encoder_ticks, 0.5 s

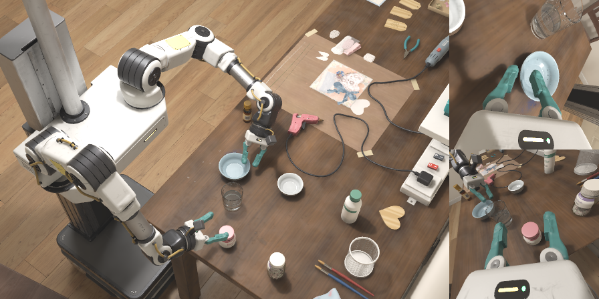R joints 8 49 6 112 -83 -61 -160, 485 -22 126, 32 88 -34, 94 -34 0, 61. L joints 95 108 78 106 114 -68 -50, 408 256 50, 13 -70 -70, -82 -47 32, 20. Torso joints 622. Camera 973 -594 1573, -35 45 -82, 80 59 -2
2142,2601,2120,3324,1102,1349,224,61,3127,3274,2933,3254,3341,1277,1476,20,622

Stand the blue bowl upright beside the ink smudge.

2142,2600,2120,3324,1102,1349,224,61,3064,3214,3042,3197,3419,1208,1508,20,622
